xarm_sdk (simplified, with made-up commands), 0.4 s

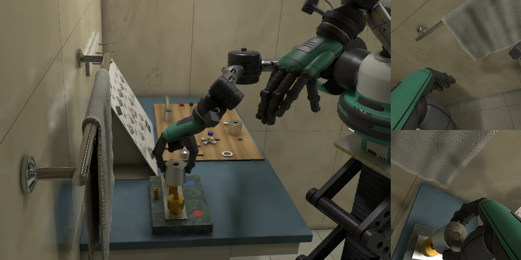R 648 -72 165, 0 -1 -100, 82 -58 0, 43, tips 14 18 124, 24 76 126, 6 76 125, -10 43 56, -22 42 51. L 561 206 402, 0 0 -100, -100 0 0, 96, tips 15 12 123, 21 -106 124, 4 -106 125, -13 -107 122, -28 -104 102. Base. Camera 1053 780 669, -43 -81 -39, -89 45 5
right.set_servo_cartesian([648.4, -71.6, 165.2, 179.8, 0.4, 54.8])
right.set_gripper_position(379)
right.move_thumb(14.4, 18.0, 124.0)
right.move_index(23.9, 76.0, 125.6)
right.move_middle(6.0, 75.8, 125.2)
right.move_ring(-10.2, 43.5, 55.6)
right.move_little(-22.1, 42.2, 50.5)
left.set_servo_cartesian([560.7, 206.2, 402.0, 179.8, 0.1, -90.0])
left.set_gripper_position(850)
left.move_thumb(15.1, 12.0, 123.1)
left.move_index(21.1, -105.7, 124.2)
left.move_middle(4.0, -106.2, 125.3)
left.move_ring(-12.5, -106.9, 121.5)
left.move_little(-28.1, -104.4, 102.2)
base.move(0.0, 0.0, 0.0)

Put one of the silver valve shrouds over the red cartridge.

right.set_servo_cartesian([645.5, -71.5, 158.6, 179.7, 0.2, 54.8])
right.set_gripper_position(249)
right.move_thumb(15.3, 37.2, 120.1)
right.move_index(22.9, 65.4, 124.0)
right.move_middle(6.4, 65.9, 121.9)
right.move_ring(-10.3, 43.7, 55.5)
right.move_little(-21.8, 42.2, 50.5)
left.set_servo_cartesian([560.4, 206.0, 402.2, 179.8, 0.1, -90.0])
